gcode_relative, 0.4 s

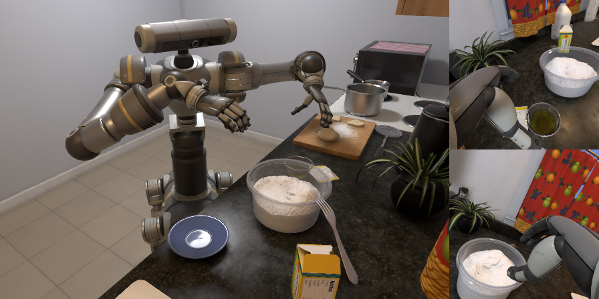R 576 111 235, 19 56 -81, 72 48 50, 44, tips 13 11 104, 18 67 105, 3 68 105, -10 68 102, -23 70 92. L 438 364 178, 24 -50 -83, -92 -39 -3, 81, tips 12 23 96, 18 -102 96, 3 -103 97, -11 -104 94, -24 -98 77. Camera 1284 -50 551, -87 15 -47, 18 98 -1

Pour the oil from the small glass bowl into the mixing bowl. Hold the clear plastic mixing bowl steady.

T1 G91 G1 X5.7 Y21.4 Z-38.6 A-9.3 B-4.6 C7.0 S43.8
T2 G91 G1 X12.5 Y-2.6 Z-47.3 A6.1 B4.0 C-7.7 S80.6
